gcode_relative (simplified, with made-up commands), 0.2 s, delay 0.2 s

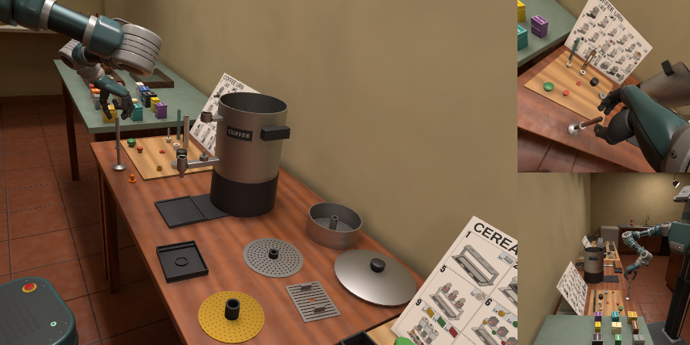R 419 -60 197, 0 0 -100, 94 -33 0, 27, tips 15 26 124, 23 68 125, 6 68 125, -10 40 66, -21 39 60. Base. Camera -171 -1206 656, 68 58 -45, 69 -71 12

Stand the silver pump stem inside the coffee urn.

G91 G1 X-0.2 Y0.0 Z-2.1 A0.0 B0.2 C0.0 S27.1
